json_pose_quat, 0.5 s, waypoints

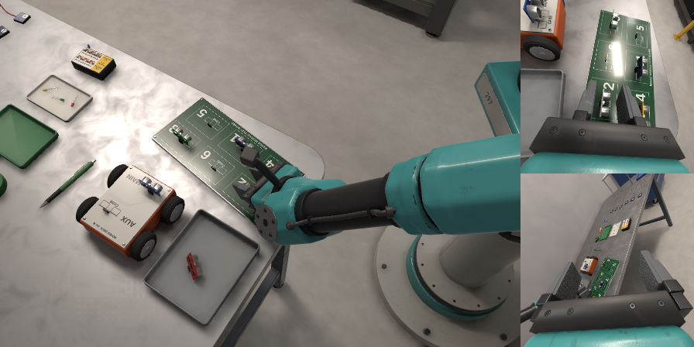R 548 -321 280, 98 6 -20, -7 -83 -56, 94. L 700 53 63, 57 -59 -57, -72 -70 0, 34. Camera 706 459 783, -3 -51 -86, -100 6 0
{"right": {"position": [0.548, -0.321, 0.280], "rotation": [0.205, -0.747, 0.209, -0.596], "gripper": 0.094}, "left": {"position": [0.700, 0.053, 0.063], "rotation": [0.182, 0.817, -0.345, 0.426], "gripper": 0.034}}

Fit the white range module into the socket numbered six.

{"left": {"position": [0.700, 0.052, 0.049], "rotation": [0.183, 0.816, -0.345, 0.426]}}
